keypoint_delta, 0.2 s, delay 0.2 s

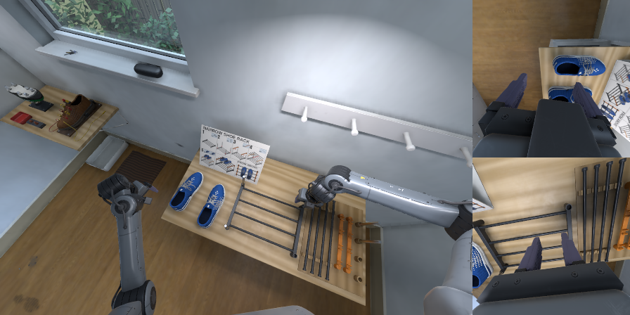R 322 785 154, 0 100 1, 94 0 -35, 40. L -407 721 151, 0 100 0, 52 0 85, 94. Base. Camera 1791, 0 89 45, 100 0 0

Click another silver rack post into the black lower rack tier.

R593504454 L500500500500500500500500500 B500500500
